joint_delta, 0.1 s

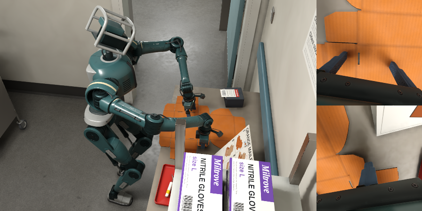R joints 85 23 -106 61 -85 73 -147, 577 -174 36, 0 0 -100, 8 -100 0, 0. L joints 90 26 -117 96 -104 59 -109, 481 97 16, 19 -2 -98, -10 -100 0, 110. Torso joints 366. Base. Camera 606 -1357 1410, -17 72 -67, 98 20 -3

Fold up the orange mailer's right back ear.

R497518536505540493468501 L483497494489498487497500 T499 B500500500
